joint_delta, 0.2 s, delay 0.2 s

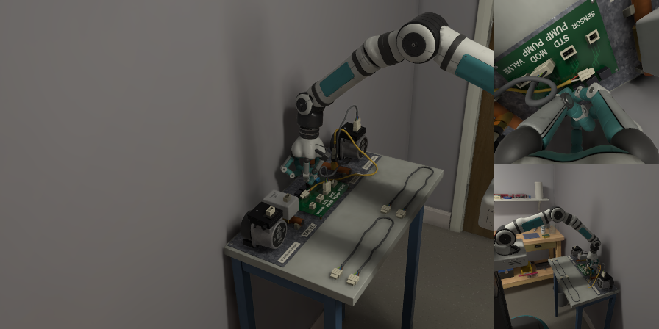R joints 5 62 70 14 51 -20, 710 -9 52, -2 19 -98, 99 10 0, 39, tips 0 28 100, -6 2 133, 16 22 108, -16 22 108, -15 -5 147. Torso joints 805. Base. Camera -16 1241 1010, 52 -68 -52, -82 -56 -9

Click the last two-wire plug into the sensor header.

R498512503495472554499t500500500i500500500m500500501r500500501l501500500 B500500500
